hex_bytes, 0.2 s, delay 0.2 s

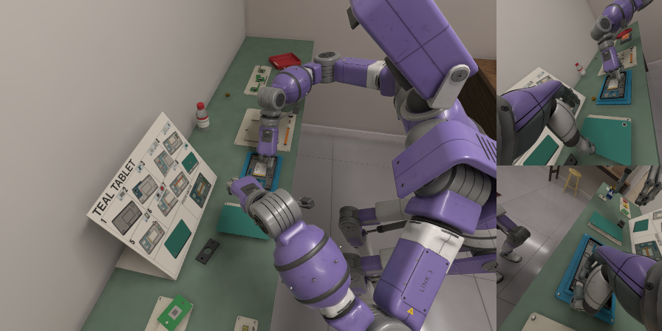R 70 707 702, 11 98 19, -27 21 -94, 7, tips 18 30 106, 19 60 107, 7 45 62, -10 43 56. L -12 592 433, -11 97 22, 44 24 -86, 83, tips 15 3 124, 21 -96 125, 4 -96 125, -12 -96 122. Base. Camera 714, -2 72 69, 100 2 0

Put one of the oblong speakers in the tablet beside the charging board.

80C7BC7AB7EC8067FDEBC8008217FF7FA80C8048007F388E8007D9881800800800800800800214800800800800800800800800800800800800800800800
